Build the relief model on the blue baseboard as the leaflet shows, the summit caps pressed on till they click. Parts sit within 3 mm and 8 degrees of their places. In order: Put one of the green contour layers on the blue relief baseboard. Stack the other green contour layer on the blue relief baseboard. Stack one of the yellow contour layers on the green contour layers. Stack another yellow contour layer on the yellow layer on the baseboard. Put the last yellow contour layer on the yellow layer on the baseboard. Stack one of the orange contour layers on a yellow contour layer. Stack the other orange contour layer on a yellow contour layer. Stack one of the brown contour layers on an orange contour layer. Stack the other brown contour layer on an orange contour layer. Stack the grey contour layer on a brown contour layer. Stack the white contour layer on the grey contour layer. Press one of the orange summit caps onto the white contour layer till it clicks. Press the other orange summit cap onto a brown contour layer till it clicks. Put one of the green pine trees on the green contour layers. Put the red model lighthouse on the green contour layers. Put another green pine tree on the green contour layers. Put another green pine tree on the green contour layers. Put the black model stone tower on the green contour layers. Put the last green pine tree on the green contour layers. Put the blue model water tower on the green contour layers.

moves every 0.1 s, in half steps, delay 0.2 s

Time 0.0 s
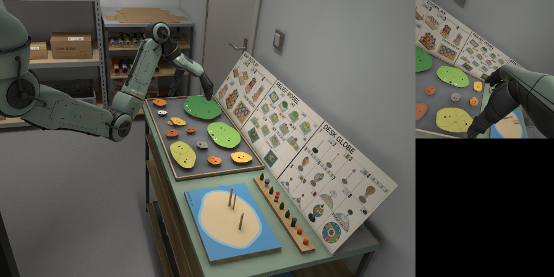C532 R496651566500600500599500513115t519487648i527625649m505626650r484626645e436656506

hold
R503502486501502492500t500503501i500496501m500496500r500496500
R505504464506502481500t500507501i500493501m500493500r500493500
R509506443506502479500t500510501i500491500m500490500r500490500
R515506430503504484500t500510500i500491500m500490500r500490500
R522508417502506490500t500510500i500491500m500490500r500490500
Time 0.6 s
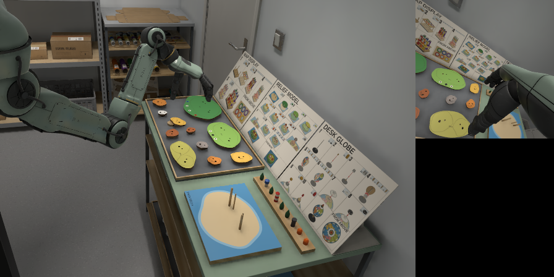C532 R497651559511599503599489512104t520495649i527617650m505618650r484619645e433663501

R524512407499508494500t500510500i500490500m500490500r500490500
R527512401499508494500t500511500i500490500m500489500r500490500
R527510399499508496500t500511500i500490500m500489500r500489500
R525510397498508498500t499500500i500499500m500499500r500494500
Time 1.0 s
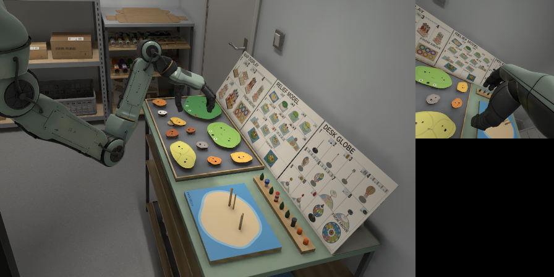C532 R503654539518598504598482506078t520508649i527604650m505605650r484605645e434672489

R525512397498508498500t500508500i500495500m500498500r500495500
R527512399498508498500t500499500i500498500m500498500r500499500
R527512399496508497500t500503500i500495500m500495500r500498500
R527512399498508500500t500505500i500497500m500498500
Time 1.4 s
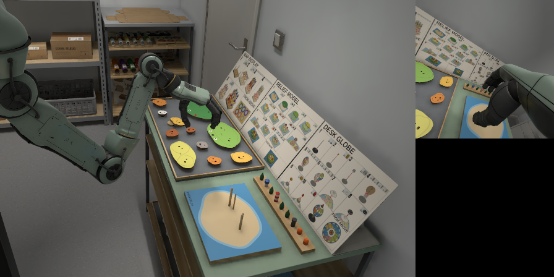C532 R509656516520598503598479501065t519515649i527598650m505600650r484598645e435679477

R527510397498508502500t501519498i500490499m500496499
R527510397498508502500t500501500i500500499m500498500
R527510399498508502500t500495500i500503500m500499500
R527510399498508502500
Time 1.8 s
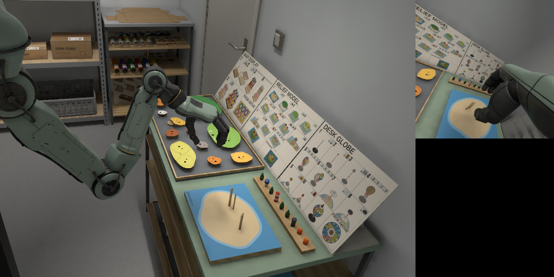C532 R515658493520598501598480495049t520525648i527591649m505595649r484597645e438682465

R527510399497508504500
R527510399499508504500
R527510397499508504500
R527510397497508504500
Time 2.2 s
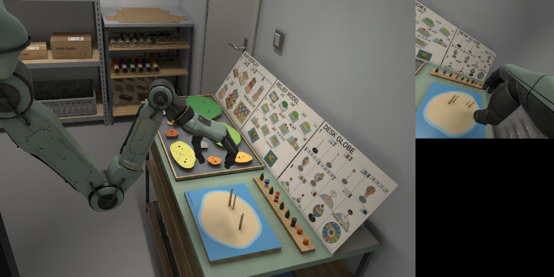C532 R521661470518598499598482490060t519517649i527596650m505595650r484597645e441684453

R527510399498508502500
R529510400500508502500
R529510398499508504500
R527510397498508502500
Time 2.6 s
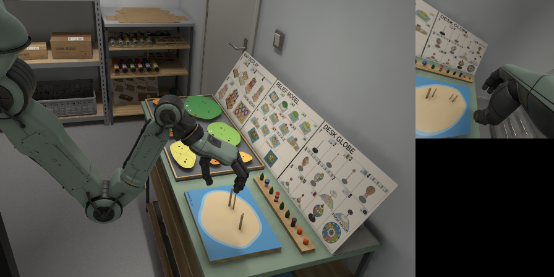C532 R528663447515599498598485484060t519517649i527596650m505595650r484597645e444684442

R527510401498508502500
R523508409498506502500
R521508419498506502500
R519508432500506502500
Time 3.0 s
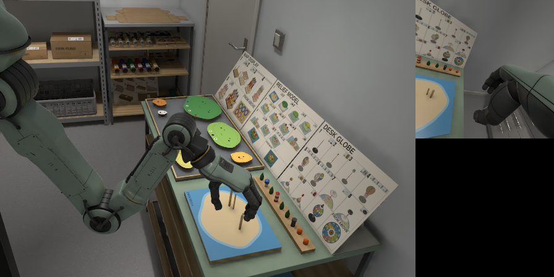C532 R534665425512599496597487480060t519517649i527596650m505595650r484597645e447682432

R514506448499504504500
R508502467
R505500487
R500500498
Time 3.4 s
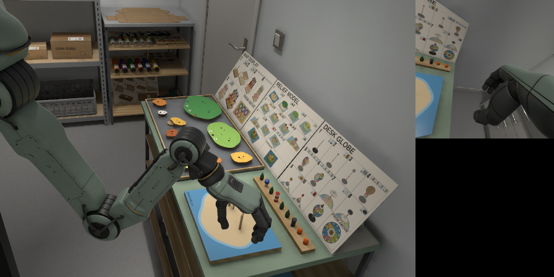C532 R537667413509599496597490477060t519517649i527596650m505595650r484597645e449680427

hold
hold
B500500501
B500500505
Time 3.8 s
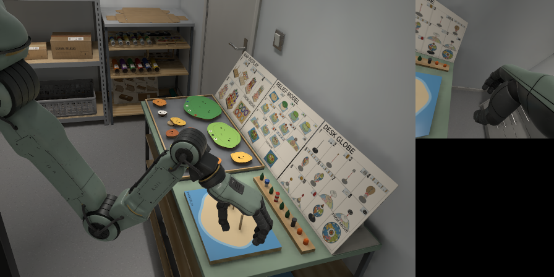C532 R537667412510599495597489477060t519517649i527596650m505595650r484597645e449680426

B500500510
B500500515
B500500519
B500500523
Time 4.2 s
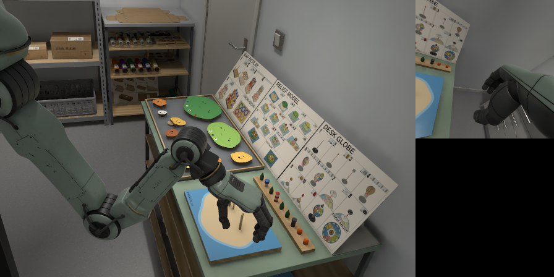C532 R537667417510599495597489479060t519517649i527596650m505595650r484597645e449680428

R500500502 B500500528
B500500533
B500500536
B500500540
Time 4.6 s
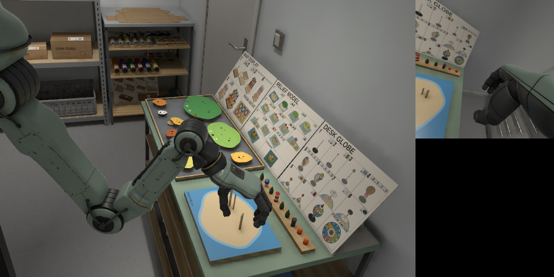C532 R538667431510599496599489488060t519517649i527596650m505595650r484597645e449681435

B500500544
B500500548
R500500502 B500500551
B500500554
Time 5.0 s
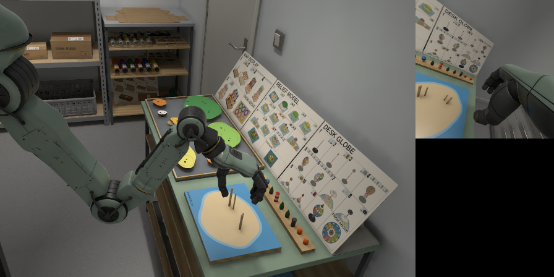C532 R537667453511599498599489501060t519517649i527596650m505595650r484597645e448681445

B500500556
B500500559
B500500562
B500500564
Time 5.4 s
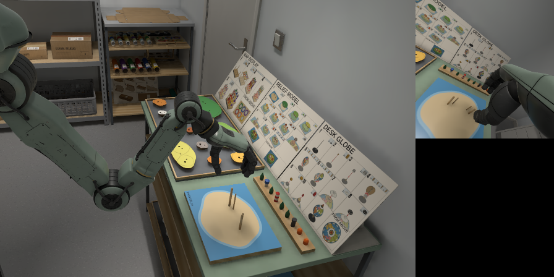C532 R531667481511599500598489519060t519517649i527596650m505595650r484597645e445681457

R500498502 B500500565
B500500566
B500500568
B500500569
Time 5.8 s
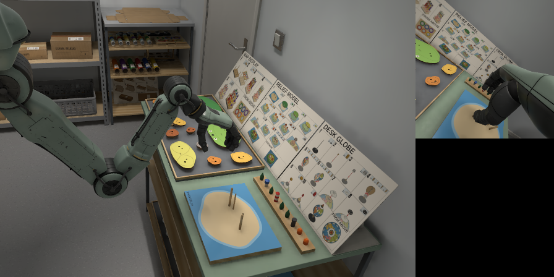C532 R518667512511599502592489538060t519517649i527596650m505595650r484597645e439680471

B500500569
B500500569
B500500569
B500500568
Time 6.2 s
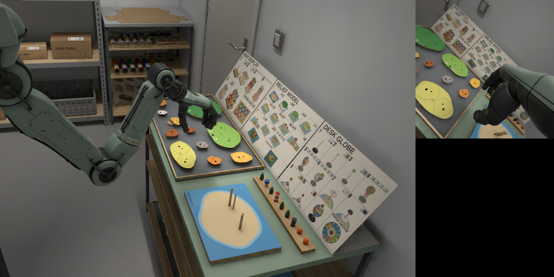C532 R498667541510599504582489557060t519517649i527596650m505595650r484597645e429680484

B500500568
B500500566
B500500565
B500500563
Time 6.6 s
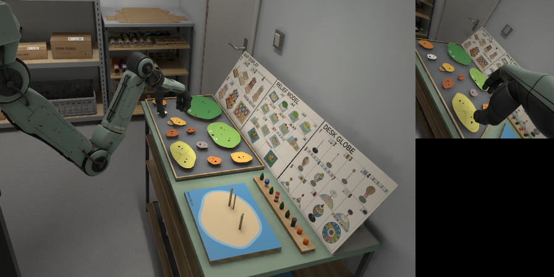C532 R473667564509599506568489573060t519517649i527596650m505595650r484597645e417680494

B500500561
B500500559
B500500556
B500500553
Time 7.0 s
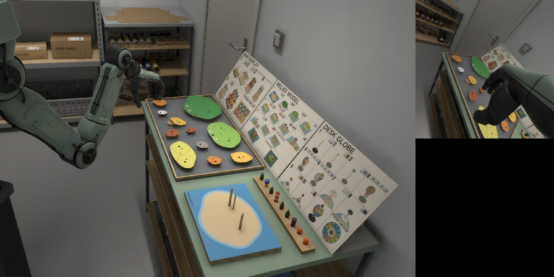C532 R446667580508599508553489584060t519517649i527596650m505595650r484597645e405680501

B500500550
B500500547
R502500498 B500500543
B500500540
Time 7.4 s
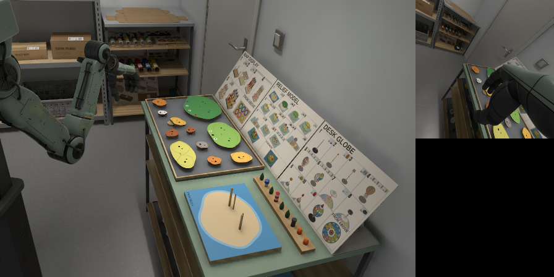C532 R422667589507599509539489592060t519517649i527596650m505595650r484597645e394680505

B500500536
B500500531
B500500527
B500500523
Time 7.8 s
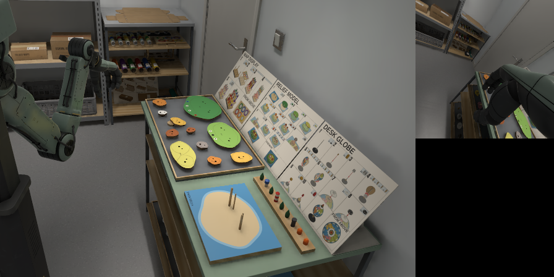C532 R404667594506599509528489595060t519517649i527596650m505595650r484597645e386680506

B500500518
R502500500 B500500513
B500500509
hold
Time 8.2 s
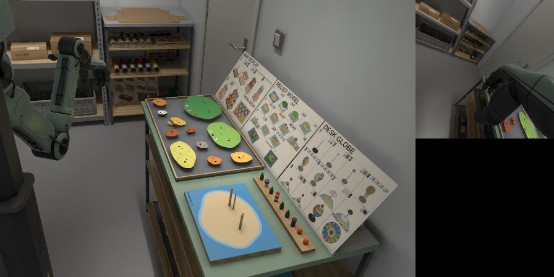C532 R395667595505599510522489597060t519517649i527596650m505595650r484597645e381680507

B502500501
B506500500
B511500499
R500502502 B516500499
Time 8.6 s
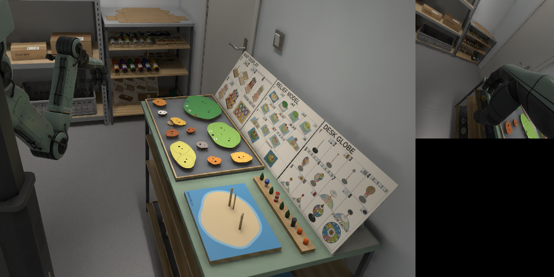C532 R393666596505599510521489597060t519517649i527596650m505595650r484597645e381680508

B521500499
B525500500
B530500500
B535500500
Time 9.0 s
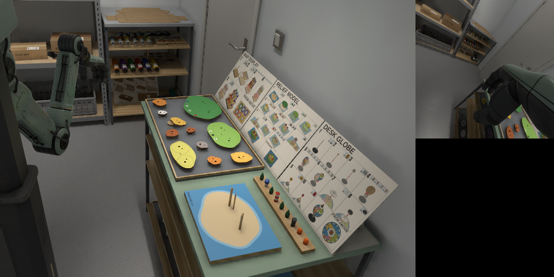C532 R392667605505599510522489597060t519517649i527596650m505595650r484597645e380680517

B539500500
B543500500
B547500500
B551500499
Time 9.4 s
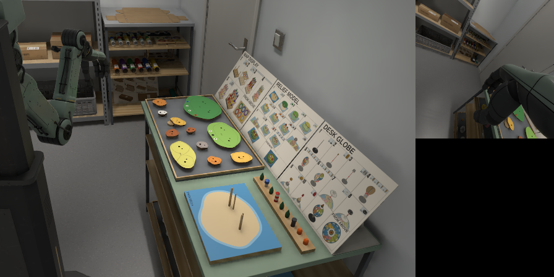C532 R390667622505599510522489597060t519517649i527596650m505595650r484597645e377680534

B554500499
B556500500
B558500500
B560500500
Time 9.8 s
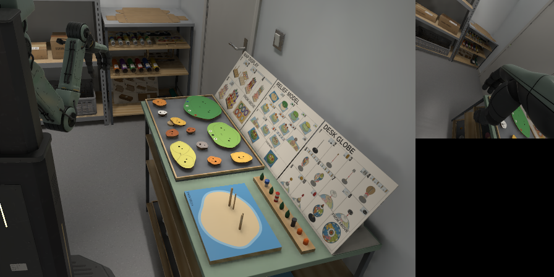C532 R386667646505599510522489597060t519517649i527596650m505595650r484597645e374680557

B562500500
B564500500
B565500499
B564500499
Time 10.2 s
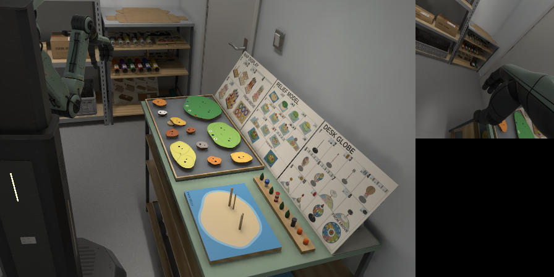C532 R382667673505599510522489597060t519517649i527596650m505595650r484597645e370680585

B564500500
B564500500
B563500500
B562500500
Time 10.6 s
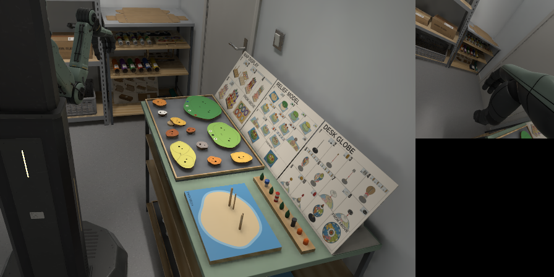C532 R378667702505599510522489597060t519517649i527596650m505595650r484597645e366680613

B561500500
B558500499
B556500499
B553500500
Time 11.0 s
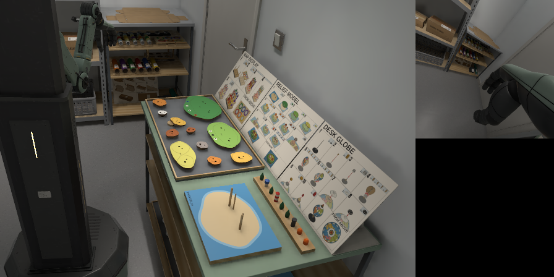C532 R375667729505599510522489597060t519517649i527596650m505595650r484597645e362680640

B550500500
B547500500
B543500500
B539500500
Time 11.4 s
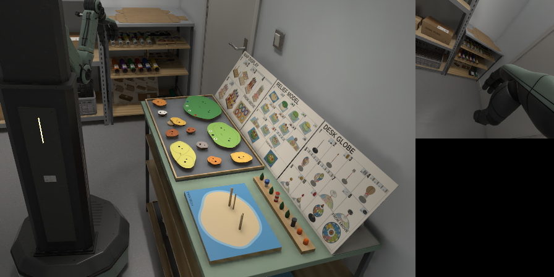C532 R372667751505599510522489597060t519517649i527596650m505595650r484597645e359680663

B534500500
B530500500
B526500500
B521500500
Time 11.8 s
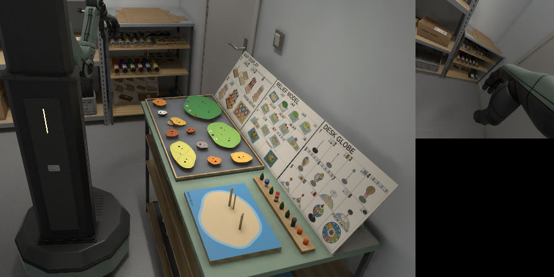C532 R369667767505599510522490597060t519517649i527596650m505595650r484597645e356680679

B515500500
B510500500
B506500500
hold
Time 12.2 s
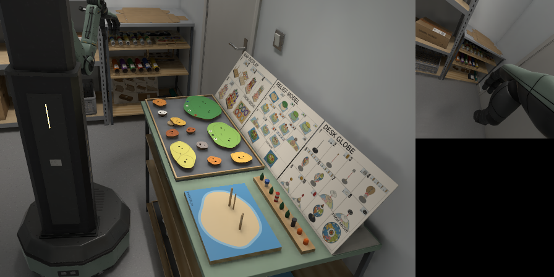C532 R368667774505599510522490597060t519517649i527596650m505595650r484597645e355680686

hold
hold
R517502485500502500500
R536508470
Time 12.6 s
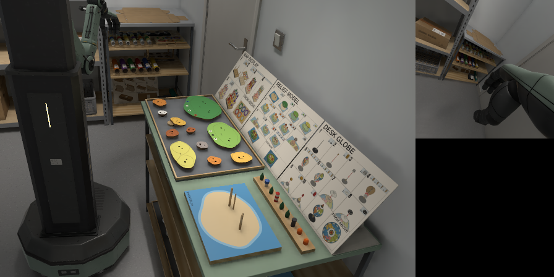C532 R368667775505599510522489597060t519517649i527596650m505595650r484597645e355680686

R552510459502504500500
R563512449502506498500
R570514440502506498500
R579518436500508500500
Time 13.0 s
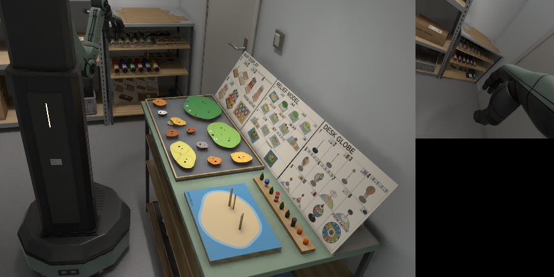C532 R379669766505599511525488596060t519517649i527596650m505596650r484597645e359684679

R582518434500508500500
R582518432502508498500
R584518432502508498500
R582516432500508498500
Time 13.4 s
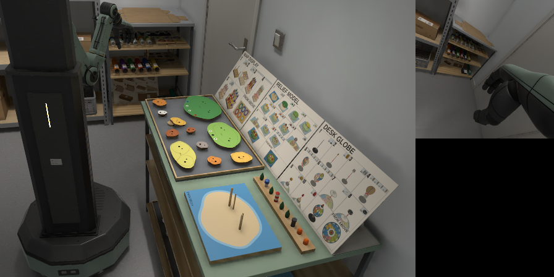C532 R397673751506599512530486594060t519517649i527596650m505596650r484597645e365688668

R582518432500508500500
R582518434500508500500
R584518434500508498500
R584518432500508498500
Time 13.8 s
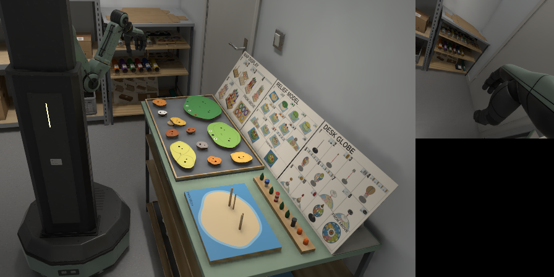C532 R416677736507599513536485592060t519517649i527596650m505596650r484597645e369690658

R582518432500508498500
R582516434500508498500
R582516434500508498500
R582518432502508498500
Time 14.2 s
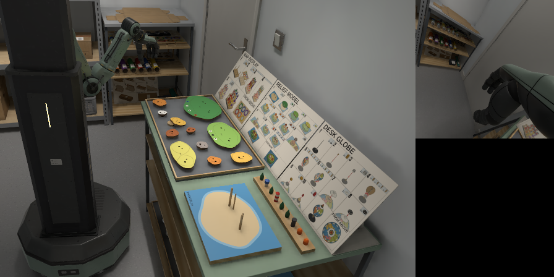C532 R435680721509599514541484590060t519517649i527596650m505596650r484597645e373691651

R582518432502508498500
R582516432500508498500
R582516434500508498500
R582518434500508498500
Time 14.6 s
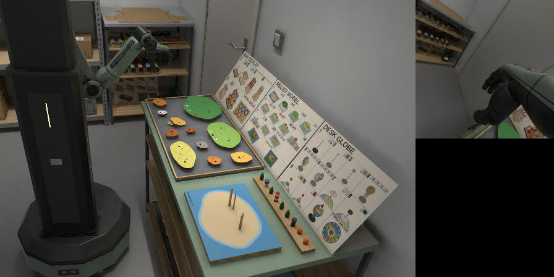C532 R453684706510598515546482587060t519517649i527596650m505596650r484597645e378690645

R582518432500508498500
R582516432502508498500
R582516432502508498500
R582516434500508498500
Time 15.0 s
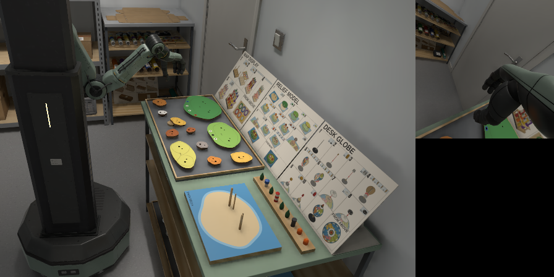C532 R472688691511598516551480584060t519517649i527596650m505596650r484597645e386688640

R582518434500508498500
R582518432500508498500
R582516432500508498500
R582516432501508496500
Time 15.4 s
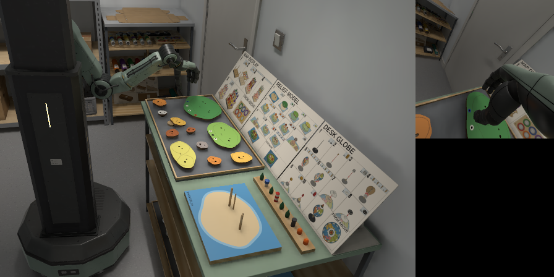C532 R491693676512598517555479581060t519517649i527596650m505596650r484597645e396683635

R582516434501508496500
R582516434500508498500
R582516434502508498500
R579516436503508496500
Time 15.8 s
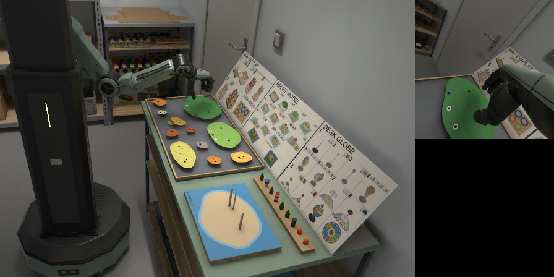C532 R510696661513598518559478577060t519517649i527596650m505596650r484597645e407676629

R570514442501508496500
R560510450500508498500
R550508461
R538508471498504498500
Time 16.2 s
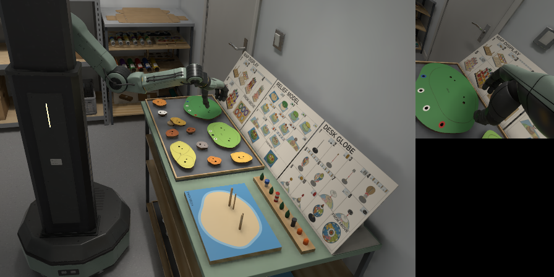C532 R526700648515597519563476574060t519517649i527596650m505596650r484597645e418666623

R521504486
hold
hold
hold
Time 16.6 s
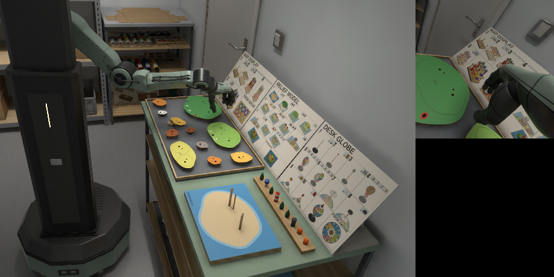C532 R531701643516597518564476573060t519517649i527596650m505596650r484597645e422662621

R500500500
hold
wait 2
R500514500
R500530500
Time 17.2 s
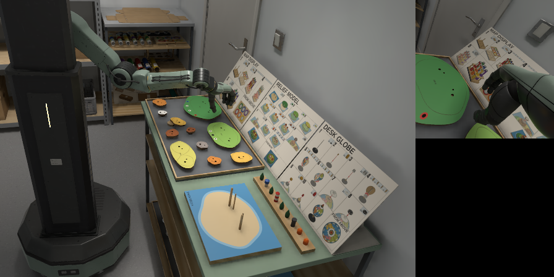C532 R531701643516597518564476573060t519517649i527596650m505596650r484597645e422662621

R498540502
R498542502
R500538502
R497532504
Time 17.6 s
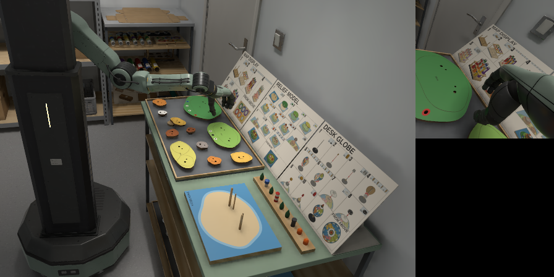C532 R531708644516597518564476573060t519517649i527596650m505596650r484597645e421663621

R494520509
R493508517
R492502521
R490502522
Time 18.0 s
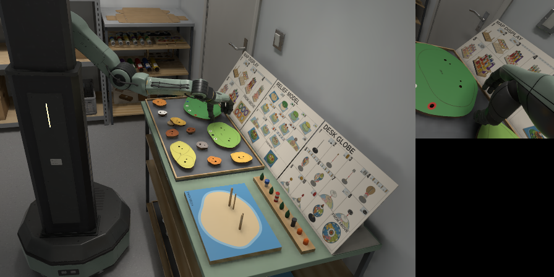C532 R530714645516597518564476573060t519517649i527596650m505596650r484597645e420664622

R489500526
R486500530
R484500534
R485500538
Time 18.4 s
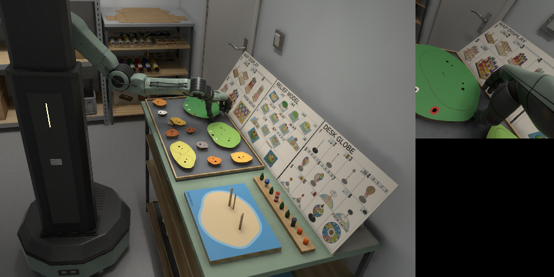C532 R528714650516597518564476573060t519516649i527596650m505596650r484597645e417667625

R485500538
R483500537t501500500
R483500537
R483500537
